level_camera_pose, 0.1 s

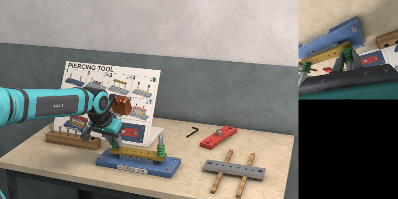R -128 702 1464, 27 87 42, -85 0 53, 25. Camera 776, 0 35 94, 100 1 0
R468676616527587542415500553025

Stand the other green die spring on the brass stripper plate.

R468677616527587542415500553000
